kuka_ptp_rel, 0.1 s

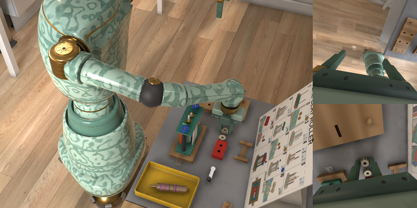R joints 100 8 -108 51 -107 89 -73, 633 -95 13, 0 -2 -100, 100 -1 0, 29. L joints 137 54 -107 101 153 -120 86, 489 296 270, 0 0 -100, 0 -100 0, 110. Torso joints 241. Base. Camera 769 -1088 1280, -25 61 -75, 93 37 -2

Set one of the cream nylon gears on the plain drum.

R: PTP_REL {A1 2.22, A2 1.00, A3 0.10, A4 2.15, A5 0.32, A6 1.66, A7 0.11}
R: GRIP(19.3)
